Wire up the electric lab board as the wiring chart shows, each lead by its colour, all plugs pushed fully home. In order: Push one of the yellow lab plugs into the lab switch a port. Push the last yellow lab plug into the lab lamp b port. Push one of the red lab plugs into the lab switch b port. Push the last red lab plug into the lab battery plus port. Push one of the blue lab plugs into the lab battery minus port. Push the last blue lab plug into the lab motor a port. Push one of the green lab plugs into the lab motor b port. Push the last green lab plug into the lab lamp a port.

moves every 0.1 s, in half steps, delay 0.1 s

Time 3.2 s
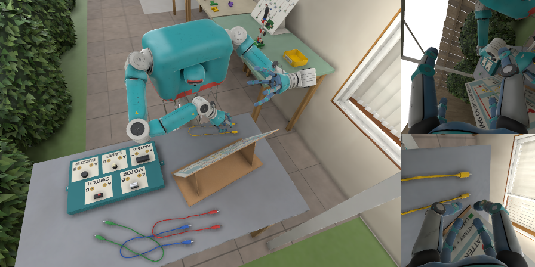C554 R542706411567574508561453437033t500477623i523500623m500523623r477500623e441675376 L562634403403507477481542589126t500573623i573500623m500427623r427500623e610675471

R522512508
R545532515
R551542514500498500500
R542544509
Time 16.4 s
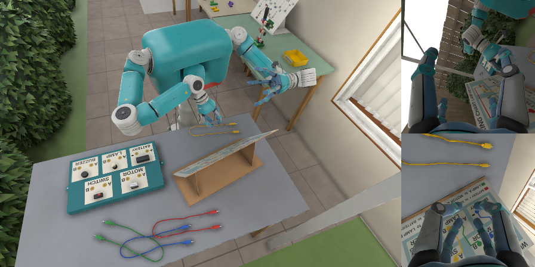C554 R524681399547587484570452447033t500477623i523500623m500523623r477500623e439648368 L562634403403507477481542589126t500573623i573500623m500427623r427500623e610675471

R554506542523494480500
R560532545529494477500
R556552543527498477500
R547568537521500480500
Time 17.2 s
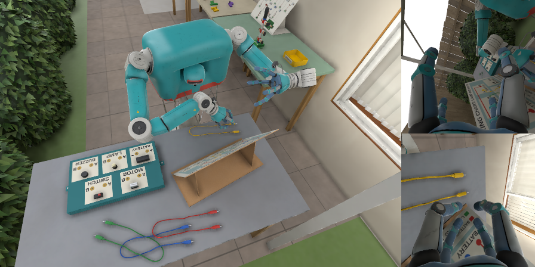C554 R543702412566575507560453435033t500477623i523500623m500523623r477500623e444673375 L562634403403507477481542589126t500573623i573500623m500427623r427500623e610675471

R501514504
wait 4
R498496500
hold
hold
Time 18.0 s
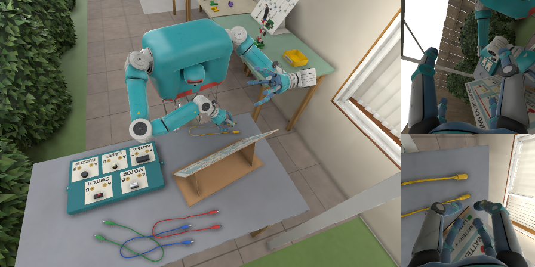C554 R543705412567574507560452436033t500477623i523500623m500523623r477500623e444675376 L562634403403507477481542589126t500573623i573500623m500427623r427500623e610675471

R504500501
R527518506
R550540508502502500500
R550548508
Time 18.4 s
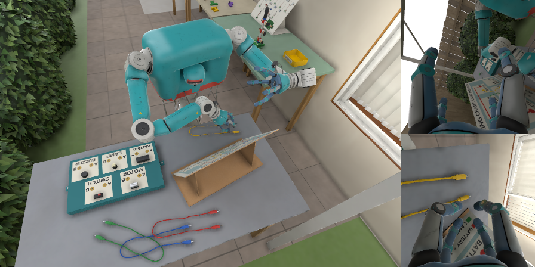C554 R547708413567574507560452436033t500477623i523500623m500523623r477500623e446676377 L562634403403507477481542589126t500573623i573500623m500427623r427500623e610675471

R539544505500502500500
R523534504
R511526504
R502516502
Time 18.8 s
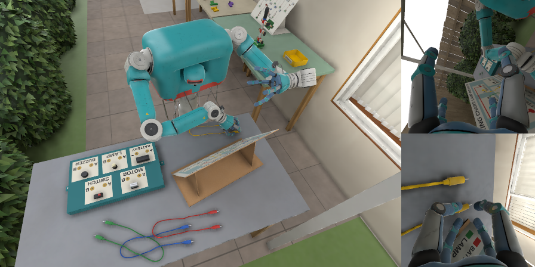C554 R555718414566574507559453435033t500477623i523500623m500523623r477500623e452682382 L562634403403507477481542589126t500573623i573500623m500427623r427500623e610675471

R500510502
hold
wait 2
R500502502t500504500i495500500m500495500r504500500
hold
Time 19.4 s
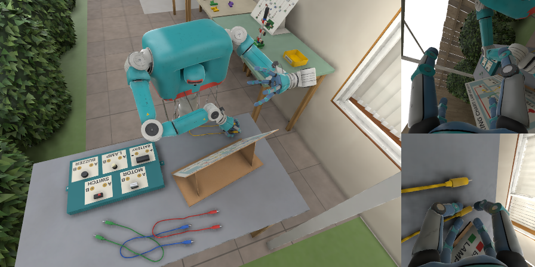C554 R555720414567574507559453435032t500478623i523500623m500523623r477500623e452683383 L562634403403507477481542589126t500573623i573500623m500427623r427500623e610675471

R498504502t500504500i495500500m500495500r504500500
Rt500504501i494500500m500494500r504500501
Rt500503501i495500500m500495500r504500501
R500502502t500504501i494500500m500495500r504500501
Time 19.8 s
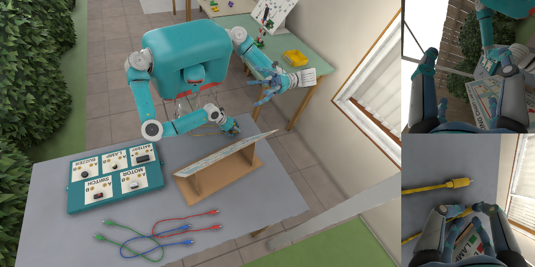C554 R555720414567574507559453435021t500483623i518500623m500518623r482500623e452684383 L562634403403507477481542589126t500573623i573500623m500427623r427500623e610675471

Rt500499500i494500500m500494500r499500500
Ri494500500m500494500
R500504500i494500500m500494500
Ri494500499m500494499
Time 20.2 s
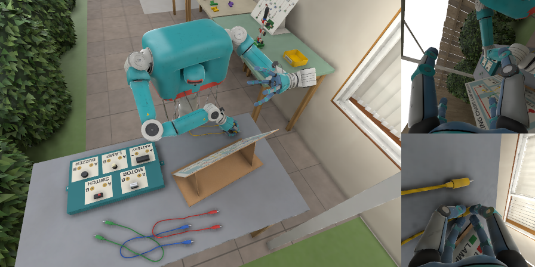C554 R555720414567574507559453435013t500485623i512500624m500512624r484500623e452684383 L562634403403507477481542589126t500573623i573500623m500427623r427500623e610675471

R498504500i494500499m500494499
Ri494500500m500494500
Rt500504498i491500495m500492495r507500497
Rt500514493i478500484m500478484r520500489
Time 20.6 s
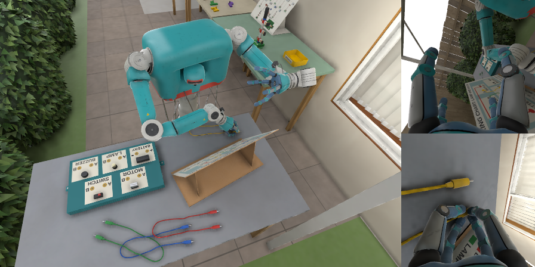C554 R555721414567574507559453435009t500485623i507500624m500508624r484500622e452684383 L562634403403507477481542589126t500573623i573500623m500427623r427500623e610675471

Rt500522486i468500470m500468471r531500478
R498500500t500523484i467500468m500467468r532500475
R498488500i468500470m500468470r531500476
R496470501t500520486i469500471
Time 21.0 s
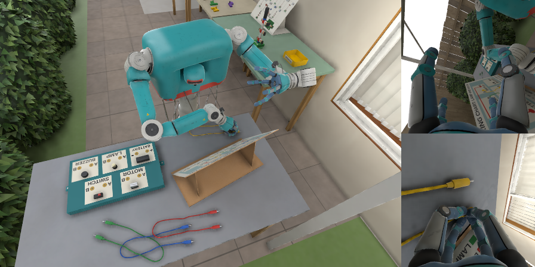C554 R555721414567574507559452435003t500489621i504500622m500505622r487500621e452684383 L562634403403507477481542589126t500573623i573500623m500427623r427500623e610675471

R487448496t500517488i472500475m500471474r528500479e497472480
R474436488496502501500t500512493i478500483m500477482r522500486e487460472
R449430474487502508500
R427426464479500518500
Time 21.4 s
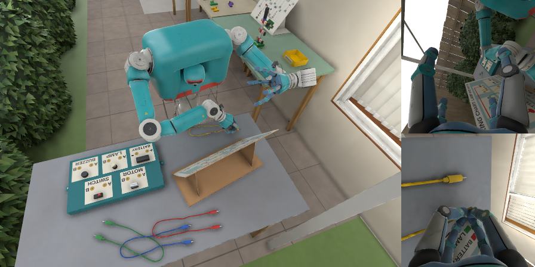C554 R552712412566575505559452435002t500490620i504500621m500505622r486500622e451679379 L562634403403507477481542589126t500573623i573500623m500427623r427500623e610675471

R414432458473500523500t500514491i476500481m500475480r524500484
R407444455474500525500t500516489i473500477m500472476r527500481
R403454452474500527500t500518487i471500473m500469472r530500477
R400460450474500529500t500519487i470500472m500468471r531500476
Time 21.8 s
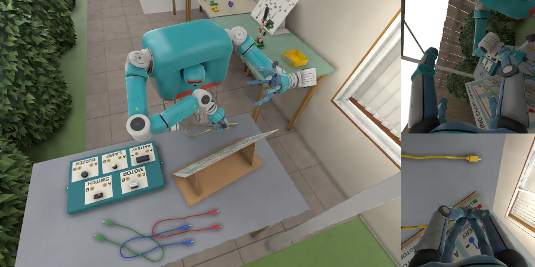C554 R534698403555583491566451443002t500489620i504500621m500506622r486500622e443664372 L562634403403507477481542589126t500573623i573500623m500427623r427500623e610675471

R400464448476498528500e440428484
R400470448479498530500
R398474446479498532500
R398478446481498534500
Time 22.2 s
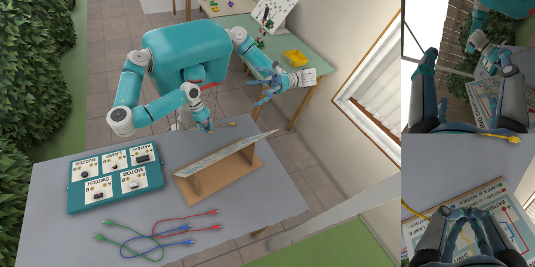C554 R512691392537590477576456452002t500490620i503500621m500505622r486500622e430649368 L562634403403507477481542589126t500573623i573500623m500427623r427500623e610675471

R398480446483498533500
R398484448486498535500
R398486446488498535500
R398490446490498536500
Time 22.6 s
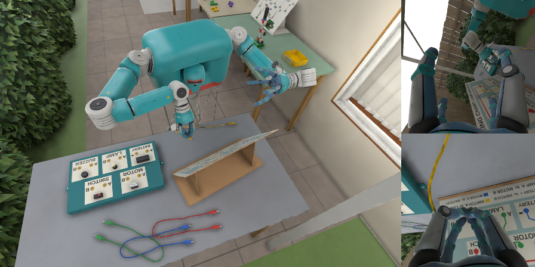C554 R490687380515593466586471458002t500490620i503500621m500505622r486500622e415639369 L562634403403507477481542589126t500573623i573500623m500427623r427500623e610675471

R396492447492498536500t500514491i476500480m500474479r525500483
R398494446494498536500t500512493i478500483m500476482r523500486
R397498444494498536500
R397500444496498537500t500512492r523500485
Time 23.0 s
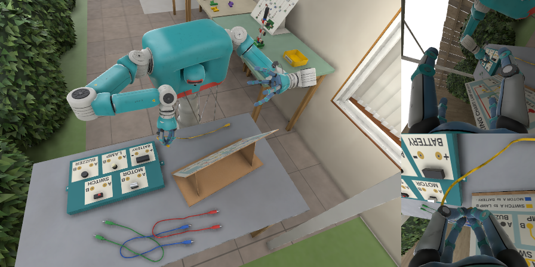C554 R467686368491591461592492461002t500490620i504500621m500506622r486500622e400633375 L562634403403507477481542589126t500573623i573500623m500427623r427500623e610675471

R397504444498498537500t500507496i485500490m500483489r515500491e450484529
R397506444500500535500t500508496i484500489m500482488r516500491e456482530
R398510446502500534500t500507496i486500490m500484489r514500492
R400514446504500534500t500510494i482500487m500480486r518500489
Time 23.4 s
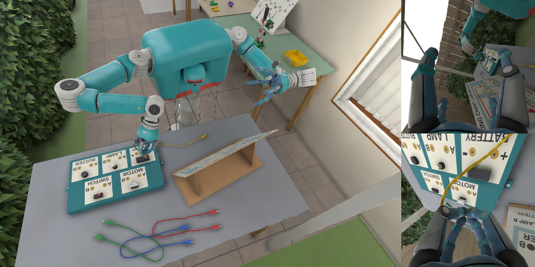C554 R444687356468586460591516462004t500489621i504500622m500506623r486500622e389630381 L562634403403507477481542589126t500573623i573500623m500427623r427500623e610675471

R400520446506502534500t500513492i478500483m500476482r522500486
R400528446506502534500t500510494i481500487m500479486r519500489
R404540447505502530500t500512493i478500484m500476483r522500486
R413548452506502521500t500515491i476500481m500473479r525500483
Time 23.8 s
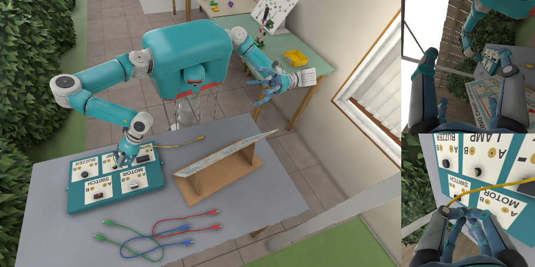C554 R421692344447577464584540463003t500489621i504500621m500506622r486500622e383630385 L562634403403507477481542589126t500573623i573500623m500427623r427500623e610675471

R435548466502502512500t500517489i473500477m500470475r528500480
R462542482t500519487i471500474m500468472r531500477
R485524494t500518488i472500475m500469473r530500478
Rt500513492i478500483m500475481r524500485
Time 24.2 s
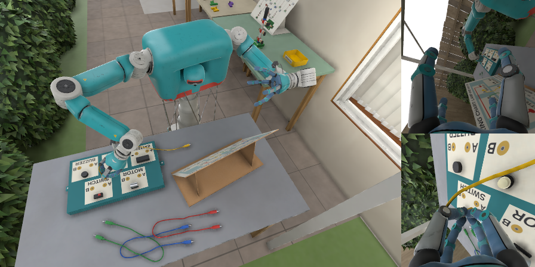C554 R407702336438571466578550463002t500490621i503500621m500506622r486500622e382634386 L562634403403507477481542589126t500573623i573500623m500427623r427500623e610675471

hold
hold
hold
hold
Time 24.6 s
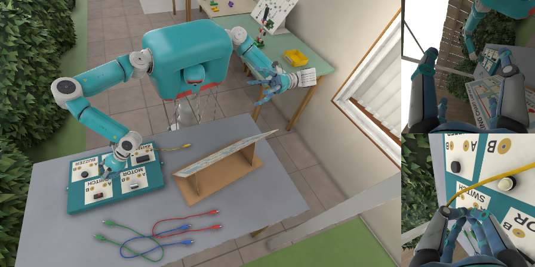C554 R406703336439571466578550463003t500490621i503500621m500506623r486500622e381634386 L562634403403507477481542589126t500573623i573500623m500427623r427500623e610675471

R494504491505500503500
R491512481509500507500
R491514481510500509500
R492510487507498507500
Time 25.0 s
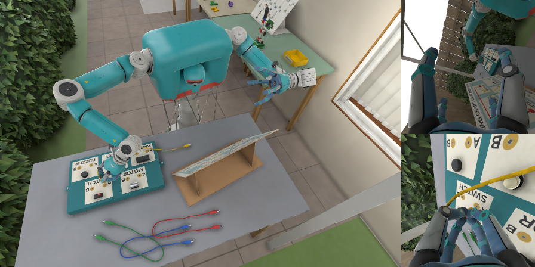C554 R405705333436571469577554465003t500490621i503500621m500506623r486500622e383635385 L562634403403507477481542589126t500573623i573500623m500427623r427500623e610675471

R495506497
R498504502500500500500
R502504502
R502504502
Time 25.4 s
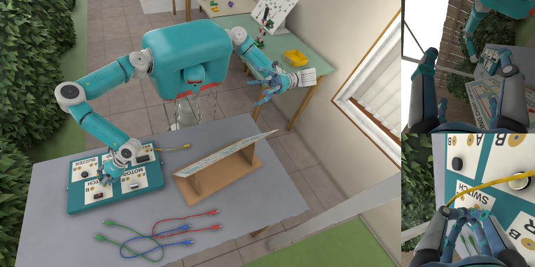C554 R404707333435570470576556466003t500490621i503500621m500506623r486500622e384637384 L562634403403507477481542589126t500573623i573500623m500427623r427500623e610675471

R500504502
R498504502
R498504502t500511493i481500485m500478484r521500487
R500504502t500507496i486500491m500483489r516500492
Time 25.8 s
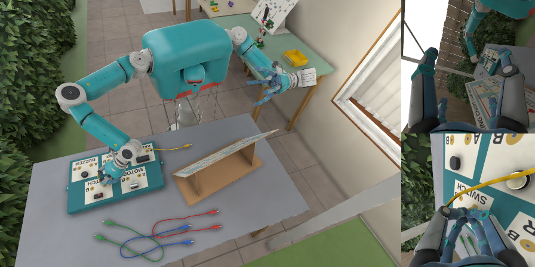C554 R404708333435570470576556466003t500490621i503500621m500506623r486500622e385638384 L562634403403507477481542589126t500573623i573500623m500427623r427500623e610675471

Rt500510494i482500487m500479486r519500489
R498502500t500512492i479500484m500476482r523500486
Rt500515491i476500481m500472479r526500483
R498502502t500517489i473500477m500470475r529500480
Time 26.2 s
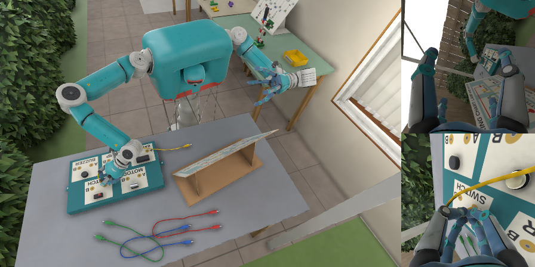C554 R405709332435570470576556466003t500490621i503500621m500506623r486500622e385638383 L562634403403507477481542589126t500573623i573500623m500427623r427500623e610675471

Rt500520485i470500471m500466469r532500474
R498506500
R498512500502500498500
R498516500t500520486
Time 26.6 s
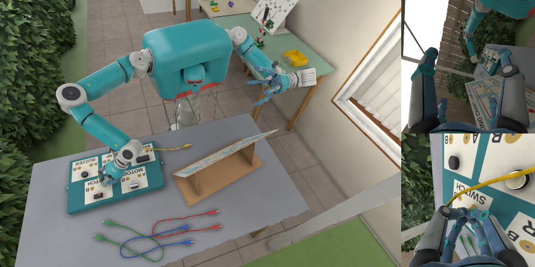C554 R405709332435570470576556466002t500490621i503500621m500506622r486500622e385638383 L562634403403507477481542589126t500573623i573500623m500427623r427500623e610675471

R498514500500500498500
R498516500
R498518500
hold
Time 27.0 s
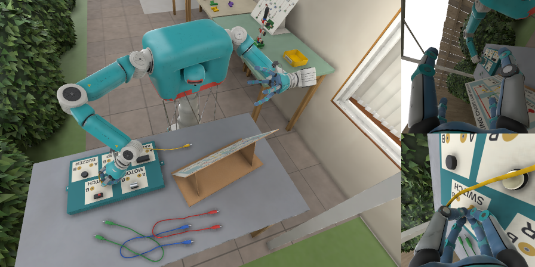C554 R405711333435570470576555466002t500490621i503500621m500506622r486500622e385639383 L562634403403507477481542589126t500573623i573500623m500427623r427500623e610675471

hold
hold
R498504500t500518488i473500476m500470474r530500478
R498498500t500509495i487500489m500484487r519500489e500492498
Rt500493501i511500500m500507499r499500499
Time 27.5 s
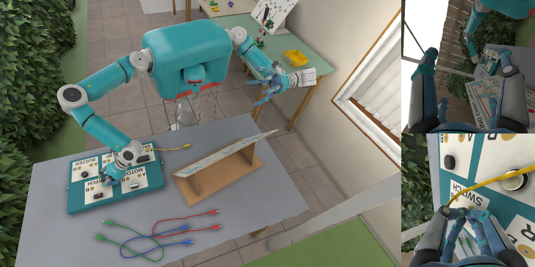C554 R405711333435570470576555466002t500490621i503500621m500506622r486500622e385639383 L562634403403507477481542589126t500573623i573500623m500427623r427500623e610675471

Rt500488502i519500502m500515500r492500501
Rt500487502m500514501r491500501
Rt500489503r491500502
R498496500t500496501r496500501
